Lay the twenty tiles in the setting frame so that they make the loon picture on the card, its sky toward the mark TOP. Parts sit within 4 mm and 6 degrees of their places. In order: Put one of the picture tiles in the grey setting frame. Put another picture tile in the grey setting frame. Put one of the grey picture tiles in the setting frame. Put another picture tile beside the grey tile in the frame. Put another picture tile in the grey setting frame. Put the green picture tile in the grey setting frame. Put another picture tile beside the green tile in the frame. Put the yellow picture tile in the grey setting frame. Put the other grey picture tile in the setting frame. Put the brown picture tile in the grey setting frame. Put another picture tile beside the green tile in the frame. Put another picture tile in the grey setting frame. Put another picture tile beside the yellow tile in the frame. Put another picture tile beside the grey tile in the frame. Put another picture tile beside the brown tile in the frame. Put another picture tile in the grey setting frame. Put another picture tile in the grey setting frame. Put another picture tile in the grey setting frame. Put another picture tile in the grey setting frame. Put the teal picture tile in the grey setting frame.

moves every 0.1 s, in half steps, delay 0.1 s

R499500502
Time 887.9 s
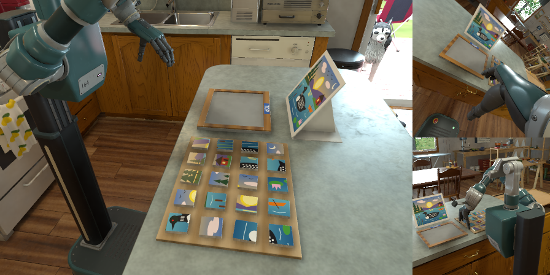C536 R451582482500600501596500473096t515488623i521606624m504606625r487607622l472604602e447512411

hold
Ri501500500r500489501l500498501
Ri502500500m501500500r500458494l502476507
Rm502500500r502437467l506446496
Rm502500500r503451448l507440468
Ri501500500r502479458l505464455
Rl501490466
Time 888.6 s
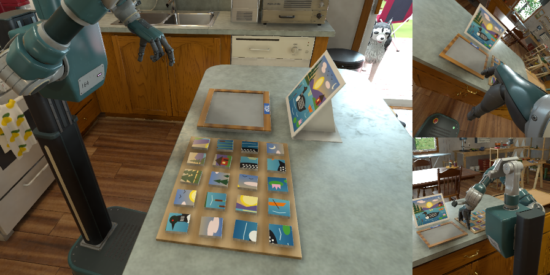C536 R452582482500600501596500473096t515488623i523605624m505606625r489549601l476560605e447512411

hold
Rr500500498l500501495
Rr500500498l500501497
Rr500500498l501500498e502496501
R497502500r500500498l501500499e505492504
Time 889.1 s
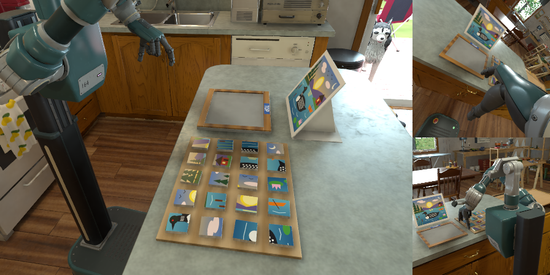C536 R452582482500600501596500473096t515488623i524605624m506606625r490539569l478539560e447512411

Re508486506
Re508484509
Rr500501499e510480510
Re510478513
Re512476514
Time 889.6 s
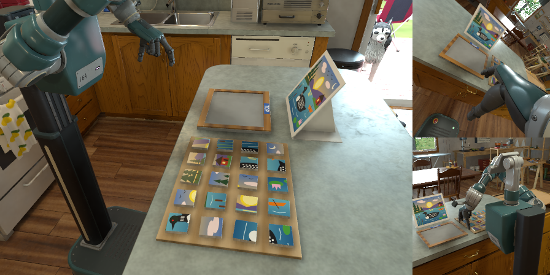C536 R452582482500600501596500473096t515488623i524605624m506606625r490540567l479539560e449508413

Re512474514
Re511474516
Re511476516
Re511476516
Re511476516
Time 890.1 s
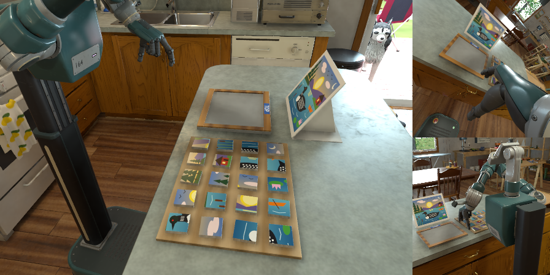C536 R452582482500600501596500473096t515488623i524605624m506606625r490540567l479539560e452502417

Re511478516
Re510482513
R497498500e507486510
Re504488508
hold
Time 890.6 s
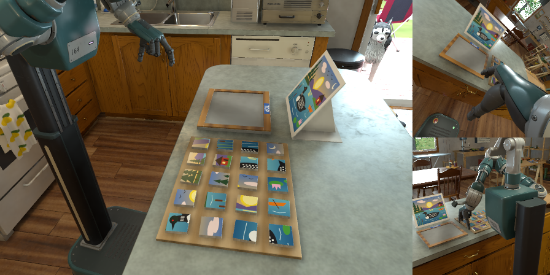C536 R451582482500600501596500473096t515488623i524605624m506606625r490540567l479539560e454496420

hold
hold
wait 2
R499498502 B500500501
B501497509
B504493523
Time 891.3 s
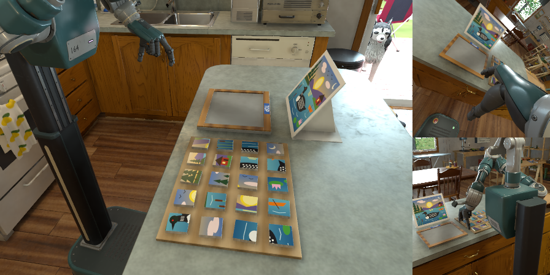C536 R451582482500600501596500473096t515488623i524605624m506606625r490540567l479539560e455495421

B507488540
B509484554
B510480565
B512478573
B513477577
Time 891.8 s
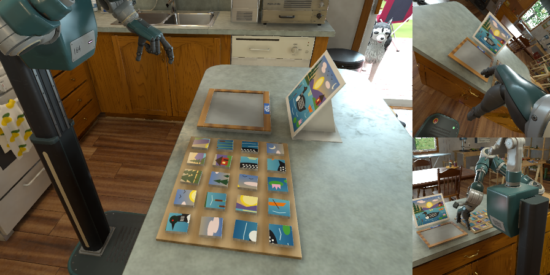C536 R449582486500600501599501487096t515488623i524605624m506606625r490540567l479539560e461495425

B513477576
B512479572
B511481564
B509484553
B506488539
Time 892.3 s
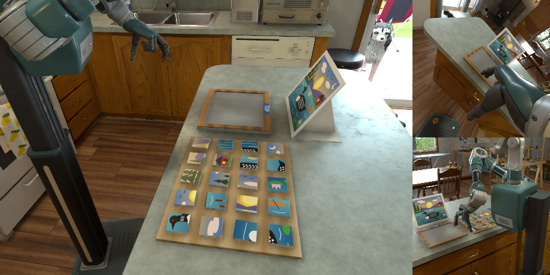C536 R444582491499600501599500511096t515488623i524605624m506606625r490540567l479539560e471495436

B503493524
hold
hold
hold
hold
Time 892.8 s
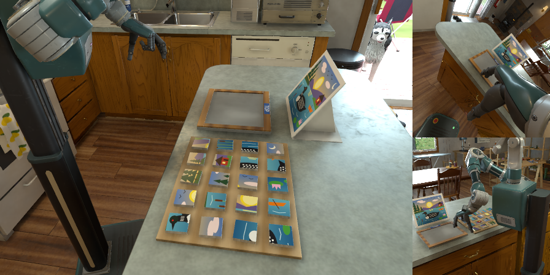C536 R442582493500600501598500521096t515488623i524605624m506606625r490540567l479539560e473495440

hold
hold
hold
hold
R500500493500494500500t500504501i500493501m500496500e511508489
R506500482500488500500t500510501i500487501m500490500e525516474
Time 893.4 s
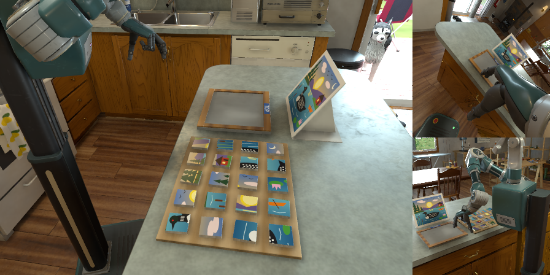C536 R442582493499600501598500521096t515488623i524605624m506606625r490540567l479539560e473495440

R519500462500474500500t500511501i500486500m500488500e549532439
R532500442500460500500t500513500i500489500m500488500e568546398
R546500417500442500500t500512500i500495500m500488500e569538341
R547500415500440500500t500505500i500497500m500498500r500500499e548522323
R527500445498460499500t500502500i500499500m500499500e523510381
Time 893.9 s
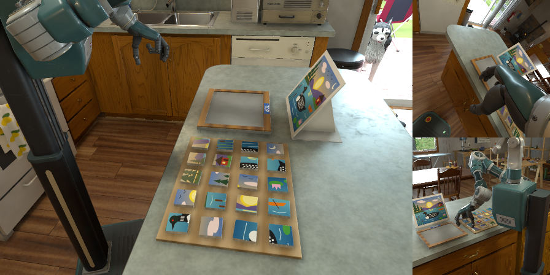C536 R448582482499600500588501547069t515505624i524587625m506589625r490540567l479539560e485503419

Rt500503500i500499500m500498500
Rt500517499i500492500m500490499r500500498l500500498
Rt500502500i500498500m500497500r500501500l500500499
Rt500497500r500500501l500500501
R504500495502500501500i500503500r500500501l500500501
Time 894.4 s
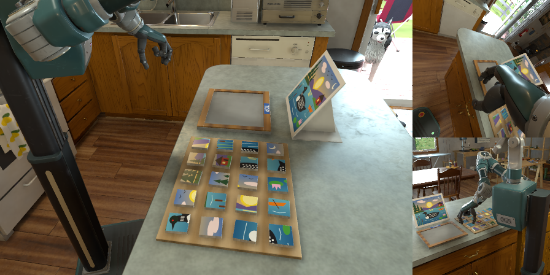C536 R452582476500600499578500562051t515516624i524582625m506582625r490540565l479539559e488504405

R512502494502496501500
R525506491500488500500
R545510484500476500500
R568516474500464500500
R591524457500452500500e479532337
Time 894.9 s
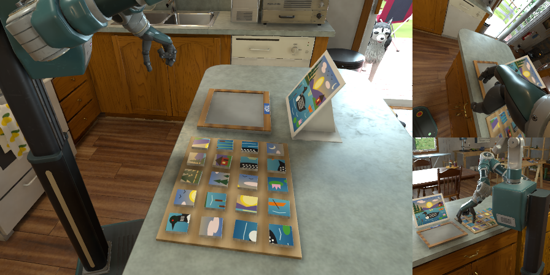C536 R457583473500600500573500568061t515509624i524585625m506585625r490540566l479539560e489506395

R599528447500446500500e462526339
R591528444502446501500e452506372
R579526447502450501500e454490412
R568522451500454500500e464486439
R557522453500458500500e472502451
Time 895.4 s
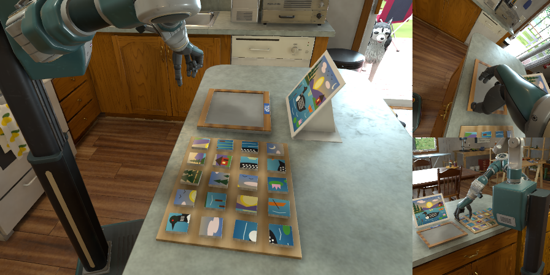C536 R478589461499600500541501591061t515509624i524585625m506585625r490540566l479539560e480510362

R549520452501462498500e479534449
R545522449501462498500e483570444
R542526439500456500500e480598437
R542530429500450500500e479606446
R542532416502444501500e476586456
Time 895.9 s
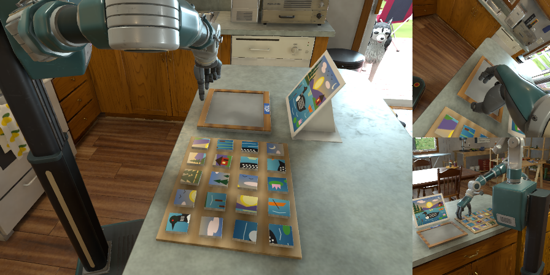C536 R493594449500600500507500600061t515509624i524585625m506585625r490540566l479539560e475521348

R538536401500436500500e481558473
R533540392500428500500e486542482
R525540383500422500500e493528492
R516542378500422500500e497524498
R507540376500420500500e498516499
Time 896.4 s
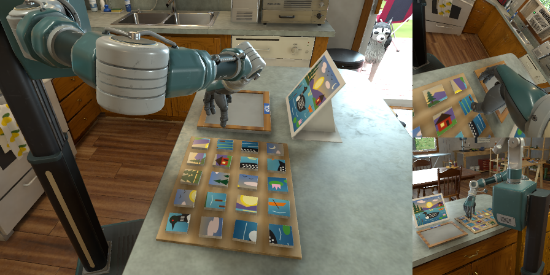C536 R504605421500600500449500586061t515509624i524585625m506585625r490540566l479539560e470536341

R499538380500422500500e498510499
R493536391498426499500
R489530406498434499500
R489522426497446500500
R490516447496462499500
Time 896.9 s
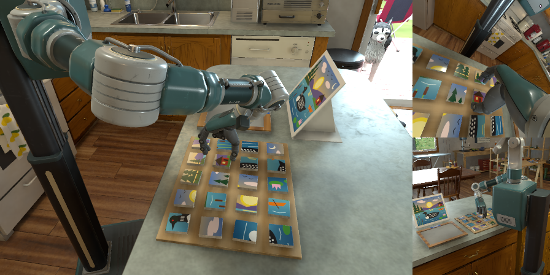C536 R504614392500600502408499539061t515509624i524585625m506585625r490540566l479539560e468539339

R492510468496476499500
R495506484498486499500
R498502493498492499500
hold
hold
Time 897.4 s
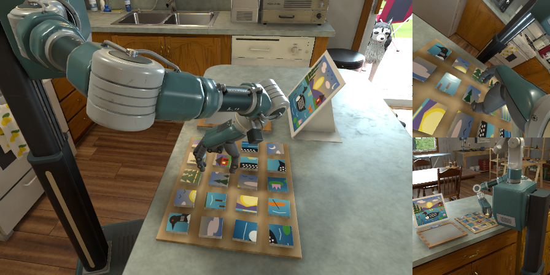C536 R503617383500600501402500519061t515509624i524585625m506585625r490540566l479539560e467540339

hold
hold
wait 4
R495498504
hold
hold
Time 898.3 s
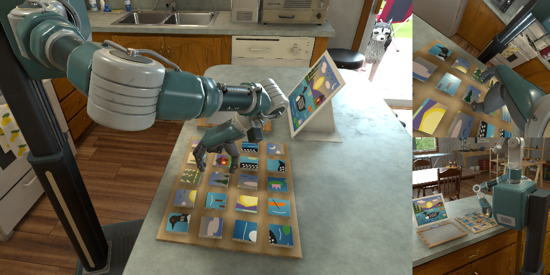C536 R503617383500600500402500519061t515509624i524585625m506585625r490540566l479539560e468540339

hold
R502520504
R505540506500502500500
R502546507
R500532503e510508510
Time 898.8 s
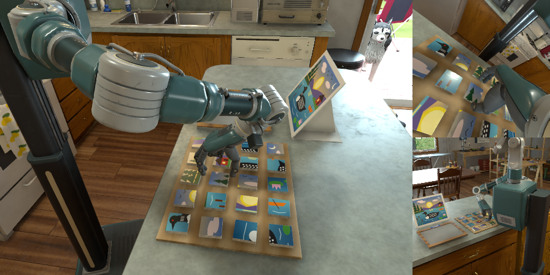C536 R504622384500600500402500520061t515509624i524585625m506585625r490540566l479539560e469542340

R496520502
R497510500
hold
R499500502500500500500
hold
hold
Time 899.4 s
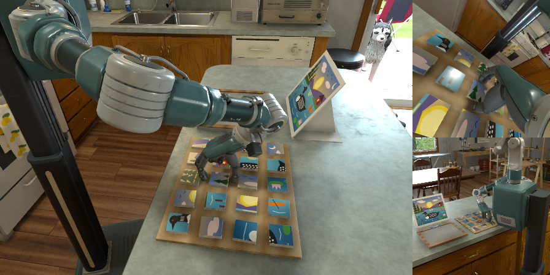C536 R504626384500600500402500520061t515509624i524585625m506585625r490540566l479539560e470543342

Rt500506500i500494500m500494500
Rt500512500i500489500m500489500
Rt500513500i500488500m500488500
Rt500511500i500493500m500493500
Rt500502499i500500499m500500499r500500499
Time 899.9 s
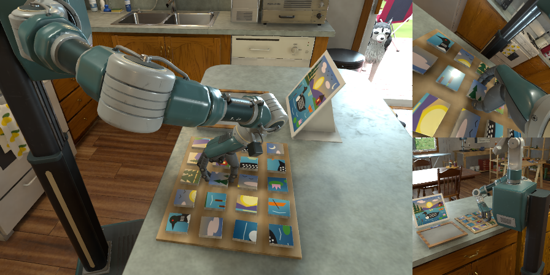C536 R504626384500600500402500520046t515515625i524576626m506576626r490540566l479539560e470543342

Rt500507499i499499499m500499499r500500497l501500497
R497498500
R496492502t501509499i500496500m500496499r500500497
R496482502i500495500r500500497l500500497
R498472503m500495499r500500497
R501468506500502500500t500508499r500500497l500501498
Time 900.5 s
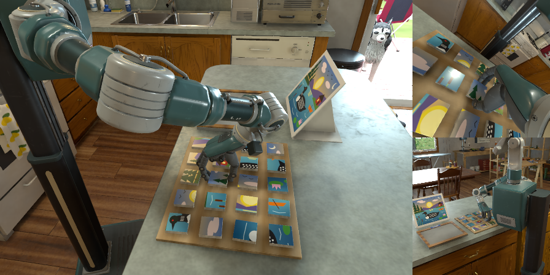C536 R504625384500600500402500520046t515516624i524577625m506577625r490540562l479539556e470542341

R500466513500508500500r500500497l501501498
R505470526500518500500
R512478547500534500500m500496499r500501498l500501498
R521486571498552499500e513500515
R527494596498570499500e515500517
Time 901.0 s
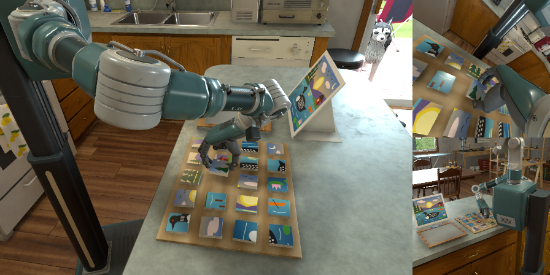C536 R505618389500600500405500532046t515516624i524576625m506577625r490540558l479540553e470541341

R530498612498582499500r499501499l500501499e515502517
R534502617500588500500e512506514
R534498617501590498500e512502514
R534500617500588497500r500502500e517496521
R534500617500588497500e520494526
